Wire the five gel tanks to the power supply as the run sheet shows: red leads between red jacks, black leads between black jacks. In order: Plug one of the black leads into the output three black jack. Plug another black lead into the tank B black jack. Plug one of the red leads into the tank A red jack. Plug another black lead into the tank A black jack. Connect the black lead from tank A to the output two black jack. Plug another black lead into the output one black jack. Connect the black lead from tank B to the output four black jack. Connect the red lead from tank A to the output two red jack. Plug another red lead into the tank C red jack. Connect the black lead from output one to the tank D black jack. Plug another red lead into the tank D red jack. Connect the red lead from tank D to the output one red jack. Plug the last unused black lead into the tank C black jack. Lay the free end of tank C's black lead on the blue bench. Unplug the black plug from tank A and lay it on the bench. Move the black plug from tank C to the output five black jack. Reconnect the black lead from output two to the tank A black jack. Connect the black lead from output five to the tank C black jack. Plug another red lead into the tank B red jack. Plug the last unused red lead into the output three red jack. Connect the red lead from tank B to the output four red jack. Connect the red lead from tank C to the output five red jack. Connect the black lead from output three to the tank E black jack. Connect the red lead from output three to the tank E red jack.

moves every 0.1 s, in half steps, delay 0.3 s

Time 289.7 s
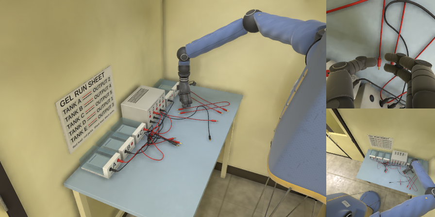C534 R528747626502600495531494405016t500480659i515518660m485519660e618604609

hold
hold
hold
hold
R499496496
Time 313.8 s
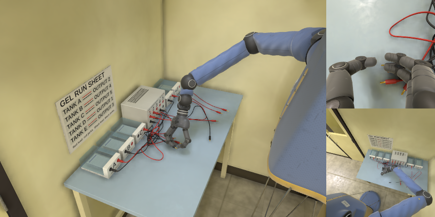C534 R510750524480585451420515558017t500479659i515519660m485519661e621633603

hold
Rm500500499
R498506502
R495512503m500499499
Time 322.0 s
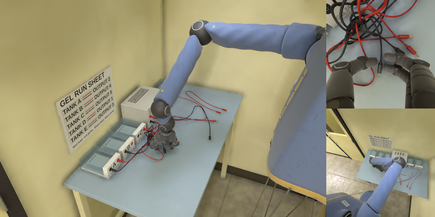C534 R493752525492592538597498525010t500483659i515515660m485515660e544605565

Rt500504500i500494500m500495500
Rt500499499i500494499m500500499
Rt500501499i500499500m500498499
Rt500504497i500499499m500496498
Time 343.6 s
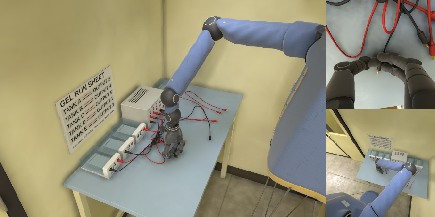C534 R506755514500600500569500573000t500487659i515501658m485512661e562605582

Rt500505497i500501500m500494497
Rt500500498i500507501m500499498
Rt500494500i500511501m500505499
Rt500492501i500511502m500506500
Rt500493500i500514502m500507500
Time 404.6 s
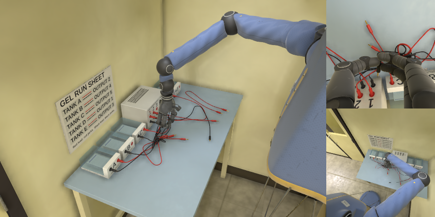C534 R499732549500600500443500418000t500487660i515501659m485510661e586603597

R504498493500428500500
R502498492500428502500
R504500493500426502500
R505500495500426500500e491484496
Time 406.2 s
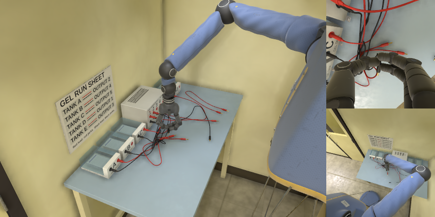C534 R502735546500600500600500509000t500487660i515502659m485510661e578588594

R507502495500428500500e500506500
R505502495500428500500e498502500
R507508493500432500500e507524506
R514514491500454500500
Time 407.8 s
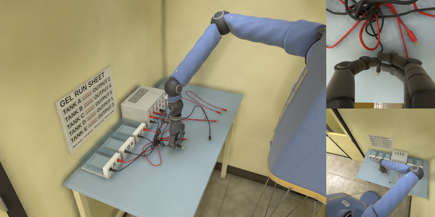C534 R510750527500600500545500589000t500487660i515502659m485510661e572600590

hold
hold
hold
hold
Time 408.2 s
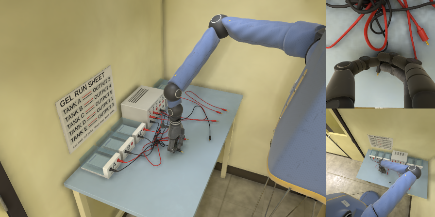C534 R509754525500600500545500589000t500487660i515502659m485510661e570604588

hold
Rt500503497i500502500m500498498
Rt500497498i500511501m500504499
Rt500493499i500516501m500508500
Rt500493499i500516501m500509500
Ri500512501m500506500
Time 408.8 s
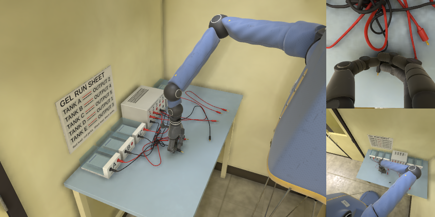C534 R509754525500600500545500589000t500487660i515502659m485510661e570604588

Ri500508501
Ri500505500
R501494496i500503500
R496474497
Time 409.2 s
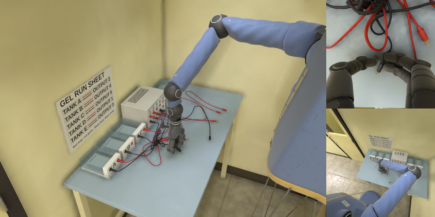C534 R509754525500600500545500589016t500480659i515518660m485519660e570604588

R487452493500502500500i500499500
R466440477500516500500i500496500
R445440460500534500500
R432452451500554500500e450494463
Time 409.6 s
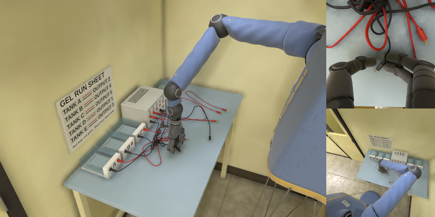C534 R509752525500600500545500589020t500479659i515523660m485519660e570603588

R431470449500570498500
R434480452502576498500
R441484457502576500500
R445482460502578502500
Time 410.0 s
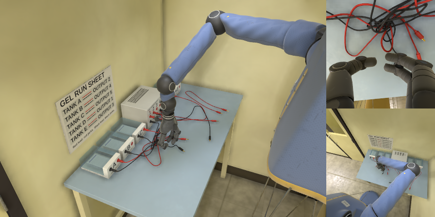C534 R498740518500600500566501575018t500479659i515520660m485519660e564598584

R451484461500578500500
R449484461500576500500
R448486463502576500500e468524465
R451488461502578500500e467520463
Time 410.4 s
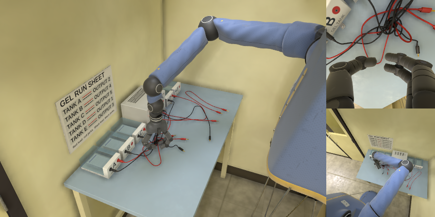C534 R484737508500600500597500524018t500479659i515519660m485519660e554604576

R453486462502578500500e465516460
R452484464502576500500e460490457
R450486463502576500500e459492453
R450484463500576500500e461490453
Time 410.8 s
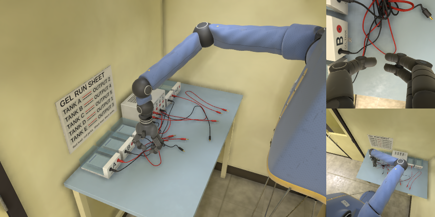C534 R472734500501600500594499465018t500479659i515519660m485519660e547609568

R451486461500578502500e463492454
R447484461502578502500e461494449
R443484458502578500500e456490438
R438484455500576500500e453488431
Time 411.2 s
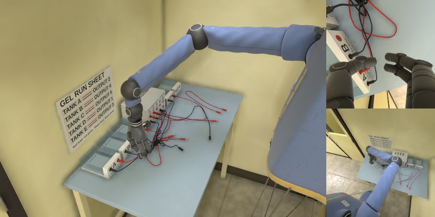C534 R461731493501600500558499419018t500479659i515519660m485519660e538607558

R437490450500574500500e454492425
R436514452502568502500e459520422
R441540457502554502500e467548424
R467560473500530502500e481556445
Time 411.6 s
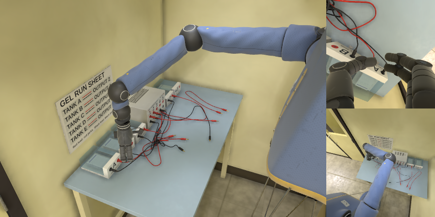C534 R448728484501600500502500400018t500479659i515519660m485519660e529604545

R488562489500510502500
R500550498
R504536499
R504516499
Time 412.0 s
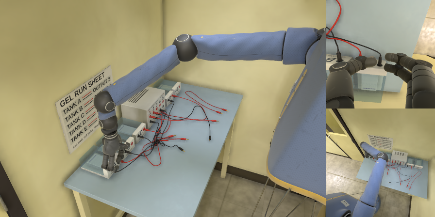C534 R436736475501600500462500407018t500479659i515519660m485519660e522611530

R502502498
hold
hold
Rt500504500i500495500m500495500
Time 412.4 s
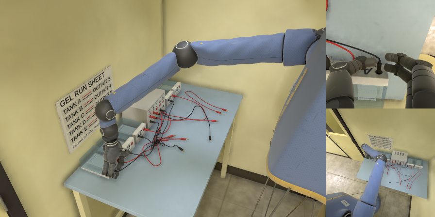C534 R436745475501600500462500408018t500479659i515519660m485519660e522617528

hold
Rt500504500i500495500m500495500
Rt500504500i500495500m500495500
Ri500495500m500495500
Rt500504500i500495500m500495500
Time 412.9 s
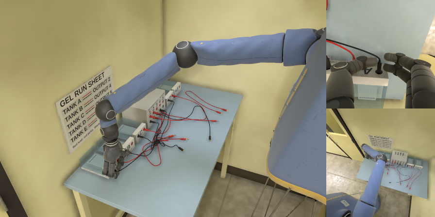C534 R436745475500600500462500408011t500482659i515516660m485516660e522617528

Rt500504500i500495500m500495500
Rt500504500i500495500m500500499
R503498496t500499499i500495500
R507500493t500501499i500498500m500498499
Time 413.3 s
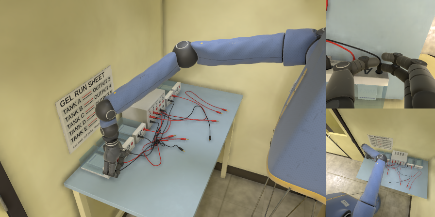C534 R436745475500600500462500408002t500486659i515510660m485511661e522617528

R512498492t500504497i500499498m500495498
R514498493t500508496i500497497m500492497
R514498493t500511494i500495496m500490495
R514498493
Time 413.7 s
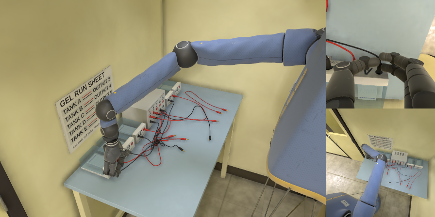C534 R437745475500600500462500408000t500486659i515505660m485511660e522617528

R513498495i500495498m500492496
R511500496t500505497
R509498494m500495498
R512498492
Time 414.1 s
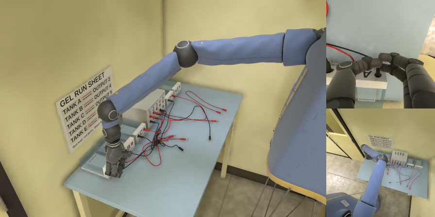C534 R439744474500600500462500407000t500493656i515504658m485507659e523617530

R512498492t500506497
R511498494
R509498494t500502499i500498499m500498499
Rt500498501i500502501m500501501
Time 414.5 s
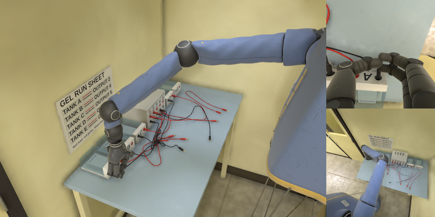C534 R441745473500600500462500408000t500493656i515504658m485504658e523617531

Rt500497501m500502501
Rt500499501m500501500
hold
Ri500500501
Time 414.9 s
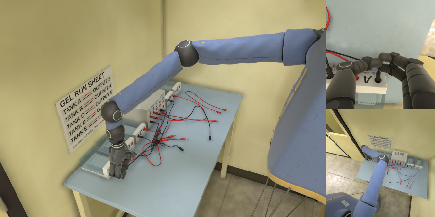C534 R443745472500600500462500408000t500492657i515504658m485505659e524617532

Rm500499500
Rt500499500i500501500m500501500
Rt500495501i500506501m500506501
Rt500490502i500511501m500511501
Rt500490501i500512501m500511501
Ri500508500m500508500
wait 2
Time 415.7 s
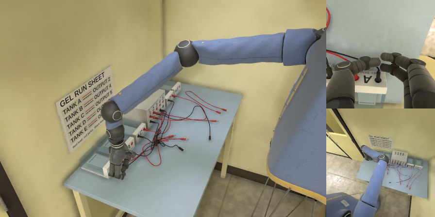C534 R443745472500600500462500408002t500486659i515511660m485511660e524617532

hold
R496496501
R487496503502496500500
R480496506502492500500
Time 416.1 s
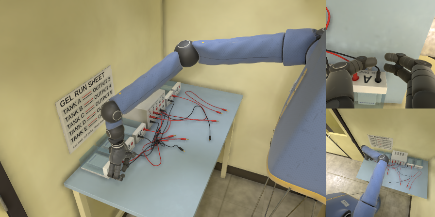C534 R443745472500600500462500408016t500480659i515519660m485519660e524617532

R478496508500486500500
R478498508500486500500
R478500508502490502500
R480502506502494502500
